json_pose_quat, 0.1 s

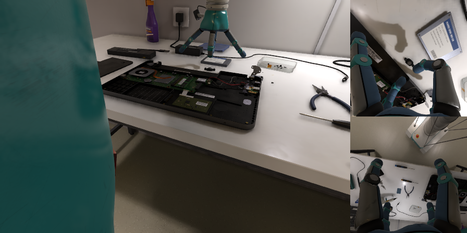R 418 22 316, 0 0 -100, 0 100 0, 126, tips 0 -73 123, 72 0 123, 0 72 123, -72 0 123. L 501 513 47, 0 1 -100, 71 71 1, 23, tips 0 20 110, 95 0 109, 0 -17 109, -96 0 109. Camera 122 76 210, 41 71 -57, 87 -50 0
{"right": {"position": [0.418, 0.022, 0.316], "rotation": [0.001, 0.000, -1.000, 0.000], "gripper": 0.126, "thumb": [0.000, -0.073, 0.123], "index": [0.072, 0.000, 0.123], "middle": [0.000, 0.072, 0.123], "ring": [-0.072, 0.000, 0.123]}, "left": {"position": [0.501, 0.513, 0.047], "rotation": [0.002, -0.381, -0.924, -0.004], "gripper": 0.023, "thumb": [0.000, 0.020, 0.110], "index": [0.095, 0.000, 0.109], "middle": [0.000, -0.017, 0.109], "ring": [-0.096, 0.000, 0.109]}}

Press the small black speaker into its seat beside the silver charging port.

{"right": {"rotation": [0.000, 0.000, -1.000, -0.001]}, "left": {"position": [0.503, 0.515, 0.036], "gripper": 0.018, "thumb": [0.000, 0.019, 0.109], "index": [0.095, 0.000, 0.110], "middle": [0.000, -0.016, 0.109], "ring": [-0.095, 0.000, 0.109]}}
